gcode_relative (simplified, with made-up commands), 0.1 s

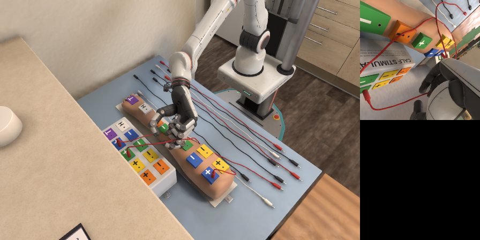R 795 174 212, 99 15 -2, -14 84 -52, 9, tips 25 45 154, 25 88 157, 9 62 106, -14 57 94, -31 55 85. Base. Camera 1013 553 860, -39 -48 -79, -74 67 -3

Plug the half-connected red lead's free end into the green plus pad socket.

G91 G1 X-12.4 Y13.4 Z4.2 A-5.6 B-3.1 C3.7 S8.3
M100 (middle) 0.4 -0.6 -2.0
